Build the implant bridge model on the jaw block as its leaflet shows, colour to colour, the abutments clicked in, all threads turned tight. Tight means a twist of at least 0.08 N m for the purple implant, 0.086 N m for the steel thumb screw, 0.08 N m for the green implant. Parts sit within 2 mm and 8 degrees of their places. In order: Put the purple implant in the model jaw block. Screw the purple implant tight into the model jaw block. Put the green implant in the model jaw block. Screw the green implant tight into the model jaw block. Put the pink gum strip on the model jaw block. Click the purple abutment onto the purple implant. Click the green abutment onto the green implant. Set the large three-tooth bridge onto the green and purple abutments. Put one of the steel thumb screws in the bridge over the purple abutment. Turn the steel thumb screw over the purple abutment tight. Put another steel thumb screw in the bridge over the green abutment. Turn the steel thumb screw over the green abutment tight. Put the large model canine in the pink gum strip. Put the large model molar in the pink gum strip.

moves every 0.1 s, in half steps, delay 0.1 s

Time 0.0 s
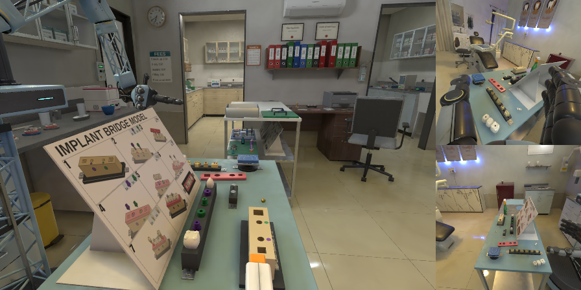C517 R441526494570507429431484430152t500408676i530590678m500590678r470590678e368413510

hold
Ri500503499r500503499
Ri500513494r500513494
Ri500520490r500520490
Ri500527483r500527483
Ri500521485r500521485
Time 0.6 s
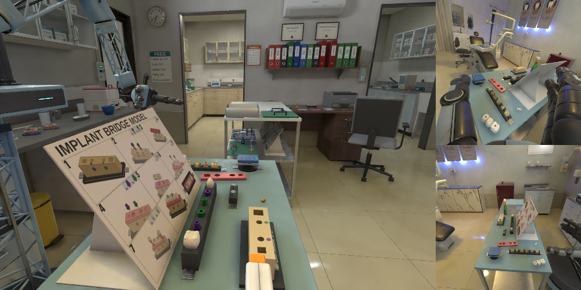C517 R441526494570507429431484430152t500408676i530606671m500590678r470606671e368413510

Ri500513490r500513490
Ri500507494r500507494
hold
hold
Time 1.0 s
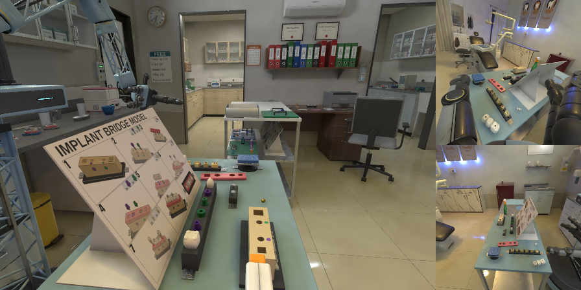C517 R441526494570507429431484430152t500407676i530624658m500590678r470624658e368413510

R503484495500500506500t500504500m500497500
R507462486497498515500t500507500i500502498m500493500r500502498
R510440478497494524500t500510500m500490500
R512426474496492530500t500510499m500490499
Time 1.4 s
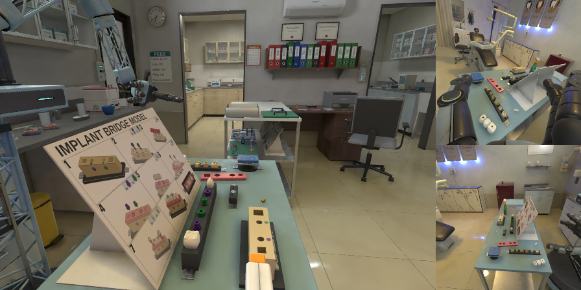C517 R442521492570511430433478429148t500413676i530622660m500584679r470622660e368408507

R512418474496492530500t500509499m500490499
R512420474499490530500t500508500m500490500
R512424474502488527500t500507500m500490500
R512426474504488526500t500506500m500490500
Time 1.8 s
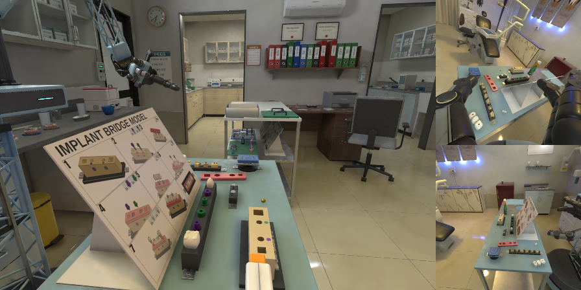C517 R444505487571526435445463425124t500424676i530622660m500571678r470622660e365388487

R512430474505486525500t500507500m500489500
R510434475508482522500t500507500m500489500
R509434477510480521500t500508499m500489500
R509436477513480521500t500509499m500489500
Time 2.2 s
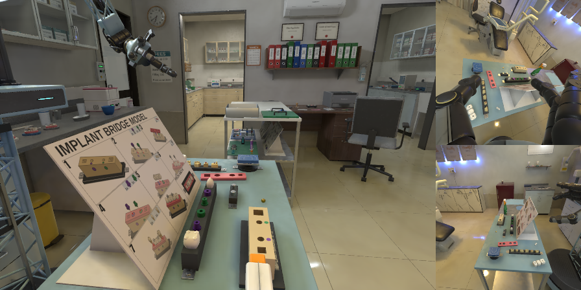C517 R447491482573542445462459417103t500432676i530622660m500557678r470622660e357372465

R510440478516478518500t500509500m500489497
R510444478519476516500t500509500m500489492
R507446478520474514500t500509500m500489487
R507450478525470513500t500509500m500490486
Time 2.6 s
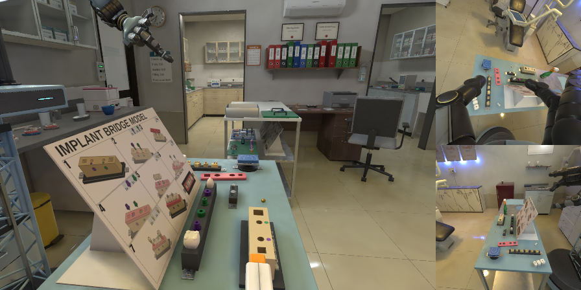C517 R449479478574557464482465408077t500442676i530622660m500542672r470622660e343361442

R506454479529466509500t500509499m500490491
R506460479529466507500t500510494m500491496
R504468483530466504500t500511488m500491498
R505474488528470502500t500511485m500494499
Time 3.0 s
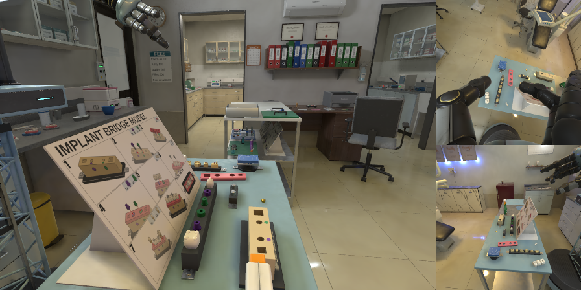C517 R451469474575565494507484402053t500454673i530622660m500530661r470622660e326357422

R504480489525474502500t500510488
R502488490517482501500t500509493m500498500
R500496494t500507497
Rt500506500
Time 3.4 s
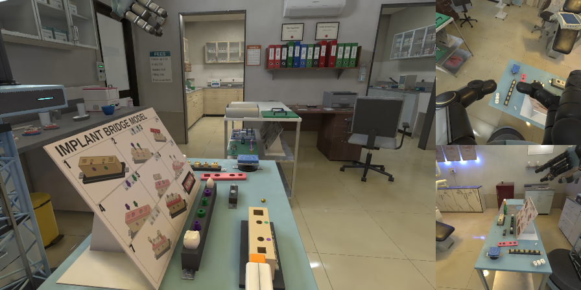C517 R451466473574565516523498403035t500467658i530622660m500525660r470622660e316357413

Rt500502502
Rt500504501i500504496r500504496
Rt500503500
R503500500
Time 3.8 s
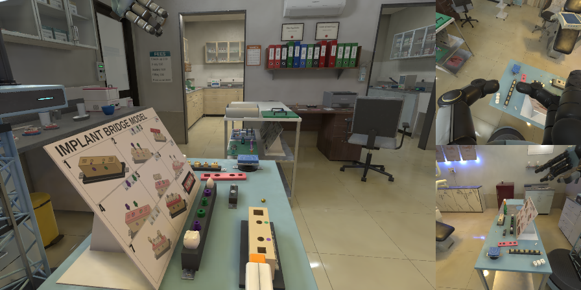C517 R451466473574565516523499403030t500472658i530622660m500524660r470622660e316357412

R503502500500498500500i500504496r500504496
R506504500r500503497
R507506499
R510506499498498501500
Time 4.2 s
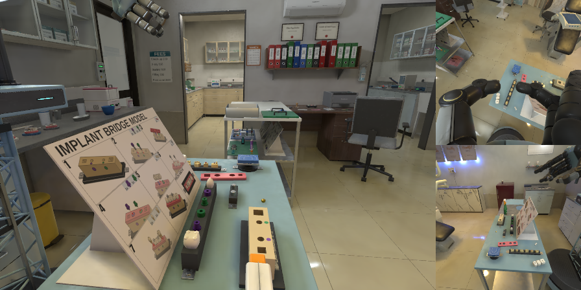C517 R452466473574565517524499403028t500473658i530622660m500524660r470621660e317357413

R513508500
R513510500498498501500r500503497
R514512498498498501500
R517514498498496501500
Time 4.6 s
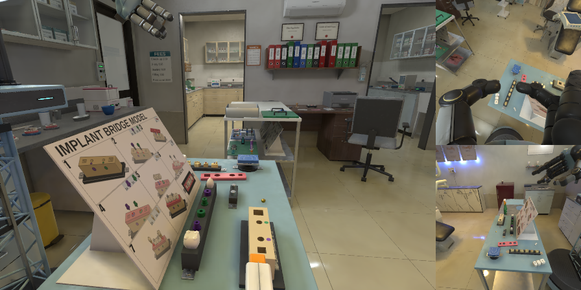C517 R455468473573566517525498403028t500473658i530622660m500524660r470620661e320357415

R520516499500496503500r500503497
R521516497498496504500
R524518498497496503500r500503497
R524520498498496501500r500503497
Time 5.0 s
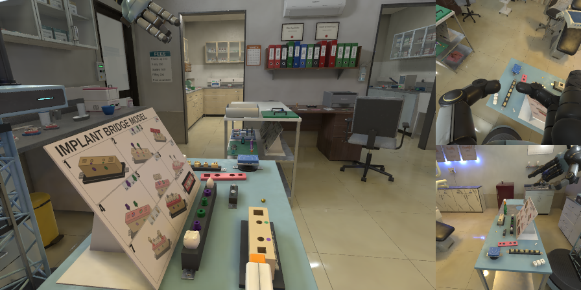C517 R459472473571568519528497404028t500473658i530622660m500524660r470619662e325357418

R527524495497496503500r500503497
R529522494497496503500r500503497
R530524492497494503500
R530526492496494501500
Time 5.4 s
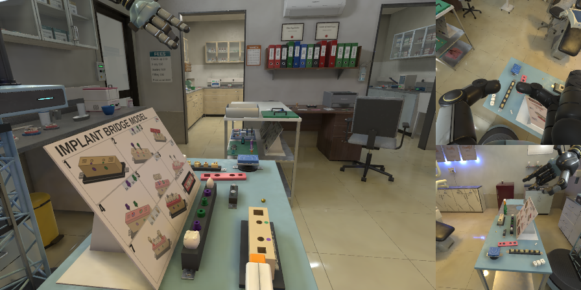C517 R465477472569570520531496405028t500473658i530622660m500524660r470616664e332357422

R531530490494494502500
R531530490495494504500r500506495e537508531
R534530487497494503500e537510534
R535534489496492501500e543512534
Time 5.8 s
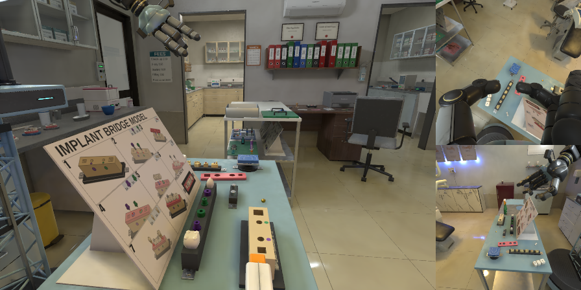C517 R471484470566572520536493407028t500473658i530622660m500524660r470617664e340359427

R537538484494492502500r500505496e546514532
R537534482494492502500r500505496e544514530
R533536480493492504500r500505496e546516532
R533540480493492504500r500504496e547518531
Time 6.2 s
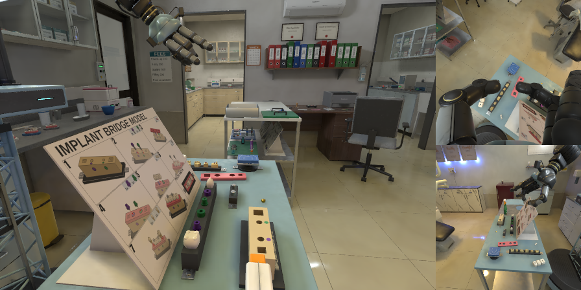C517 R479492466564574521542490410028t500473658i530622660m500524660r470622660e350361435

R534540479494492502500e549520532
R533542474494492502500r500503497e549522532
R530542474493492504500r500505496e550524534
R529544472493490504500e550526534
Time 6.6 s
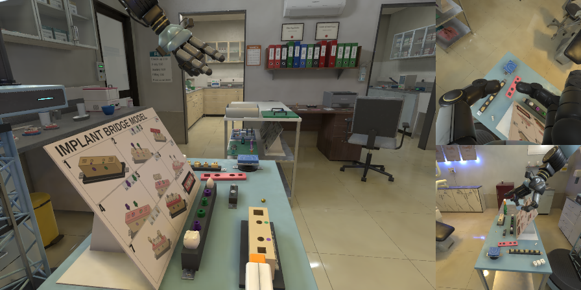C517 R486501462560577522548487413028t500473658i530622660m500524660r470622660e361366442

R531544471493490504500r500502498e550528534
R531544468493490504500e551530532
R527546467491490502500e550532531
R525546465490490503500e549534532
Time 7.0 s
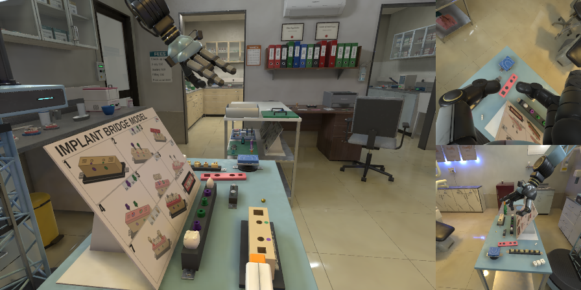C517 R493511455556580522555484418028t500473658i530622660m500524660r470625657e372372449

R523546465491488505500e549538532
R523544465491488505500e547538531
R520546462490488503500e546540529
R519544460490488503500e546542529
